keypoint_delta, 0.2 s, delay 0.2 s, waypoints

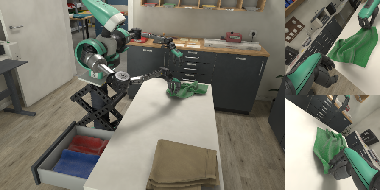R 238 690 1358, 13 99 -3, 66 -6 74, 2, tips 13 33 125, 22 50 125, 1 50 127, -12 47 121, -28 49 109. L 308 599 1677, 8 100 -2, -73 7 68, 23, tips 15 -27 124, 21 -66 126, 4 -66 125, -12 -67 122, -28 -69 109. Base. Camera 1520, 1 47 88, 100 -2 0

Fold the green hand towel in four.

R494500492501500505496500498t506537483i497484492m504487493r500501500l500500500 L499499500504501497497501504t500500500i500500500m500501500r500500500l500499500 B500500500
